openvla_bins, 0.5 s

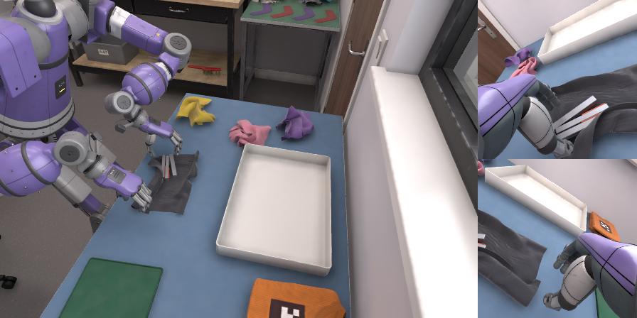R -293 114 857, -1 67 74, 97 19 -15, 45, tips 15 17 124, 21 77 125, 4 77 125, -12 78 122. L -253 -22 1039, 0 76 65, -98 12 -15, 63, tips 15 -8 124, 22 -86 125, 4 -86 125, -12 -87 122. Base. Camera 762, 3 -72 -69

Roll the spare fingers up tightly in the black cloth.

128 128 128 128 128 128 120 128 128 128 128 128 128 128 128 128 128 128 128 130 132 140 128 128 128 132 128 119 128 128 134 128 128 132 128 128 132 128 128 128 128
